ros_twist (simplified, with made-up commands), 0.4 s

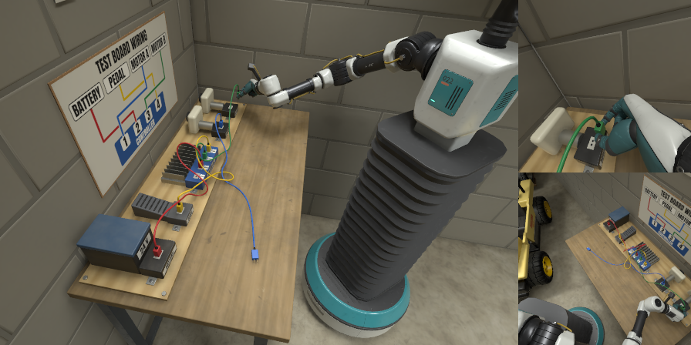R 344 -747 119, 55 -49 -68, -66 -75 0, 8, tips 16 30 124, 16 61 126, 7 44 65, -10 42 57, -22 41 52. Base. Camera 920 360 782, -40 -61 -68, -87 50 6

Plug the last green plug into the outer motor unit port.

twist: {linear: {x: 0.047, y: -0.030, z: -0.036}, angular: {x: 0.00, y: 0.00, z: 0.02}}
gripper: {position: 0.000}
thumb: {thumb_x: 0.000, thumb_y: 0.000, thumb_z: 0.000}
index: {index_x: 0.000, index_y: 0.000, index_z: 0.000}
middle: {middle_x: 0.000, middle_y: 0.000, middle_z: 0.000}
ring: {ring_x: 0.000, ring_y: 0.000, ring_z: 0.000}
little: {little_x: 0.000, little_y: 0.000, little_z: 0.000}
cmd_vel: {linear: {x: 0.000, y: 0.000}, angular: {z: 0.000}}
